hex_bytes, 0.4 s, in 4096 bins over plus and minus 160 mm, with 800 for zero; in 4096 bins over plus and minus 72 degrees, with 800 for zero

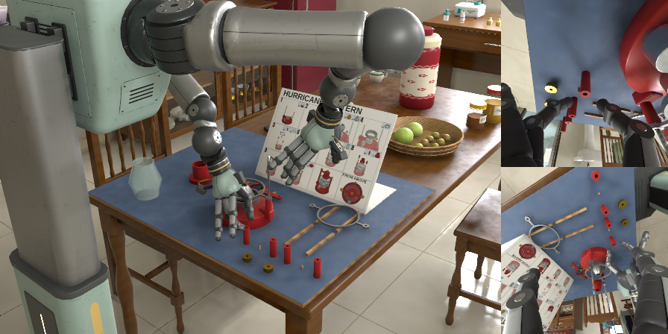R 130 597 1209, -19 93 33, -87 0 -49, 126, tips 0 -76 145, 23 75 146, 0 74 146, -23 101 130. L -35 777 1259, 39 90 -19, 44 0 90, 34, tips 0 27 145, 23 -102 130, 0 -25 147, -23 -102 130. Base. Camera 863, -1 44 90, 100 3 0

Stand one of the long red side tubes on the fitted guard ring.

800800800800800800000800800800800800800800800800800800800881803916800800800BA5800800800800800800800800800800800800800800800
